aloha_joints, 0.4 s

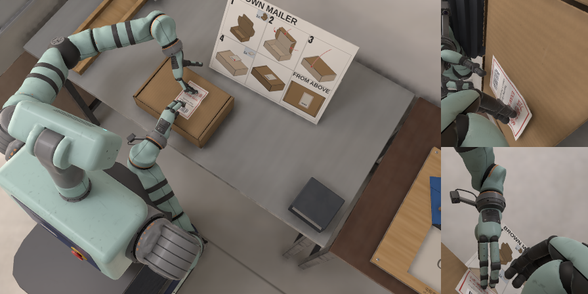R joints 16 3 -57 112 -50 -78 88, 431 41 106, 79 4 -61, 61 -1 79, 24, tips 13 21 105, 18 58 105, 3 57 105. L joints 67 42 -52 75 -93 87 10, 554 61 99, 42 -62 -67, 91 35 24, 78, tips 13 6 105, 17 -83 106, 4 -85 105. Torso joints 200. Base. Camera 51 -390 1318, 27 20 -94, 57 -82 -1
[1.177, 0.726, -0.905, 1.314, -1.624, 1.513, 0.170, 0.96, 0.013, 0.006, 0.105, 0.017, -0.083, 0.106, 0.004, -0.085, 0.105, 0.286, 0.045, -1.003, 1.962, -0.865, -1.357, 1.537, 0.30, 0.013, 0.021, 0.105, 0.018, 0.058, 0.105, 0.003, 0.057, 0.105, 0.200, 0.000, 0.000, 0.000]

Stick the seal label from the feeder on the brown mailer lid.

[1.180, 0.725, -0.909, 1.314, -1.634, 1.505, 0.171, 0.91, 0.013, 0.006, 0.105, 0.022, -0.076, 0.107, 0.004, -0.085, 0.105, 0.282, 0.045, -1.005, 1.965, -0.868, -1.358, 1.536, 0.30, 0.013, 0.021, 0.105, 0.018, 0.058, 0.105, 0.003, 0.057, 0.105, 0.200, 0.000, 0.000, 0.000]
